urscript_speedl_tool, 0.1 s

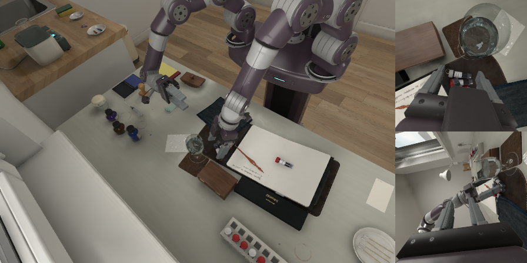R -136 593 556, 65 0 -76, 0 100 0, 36. L -29 725 440, -36 92 -13, -32 1 95, 76. Camera 768, -11 81 58, 99 14 0

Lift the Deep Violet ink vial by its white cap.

speedl(in_tool([0.000, 0.000, 0.000, 0.00, 0.00, 0.00]), a=5) # right
rq_move(158) # right
speedl(in_tool([-0.016, -0.003, 0.060, 0.00, 0.00, 0.00]), a=5) # left
rq_move(49) # left
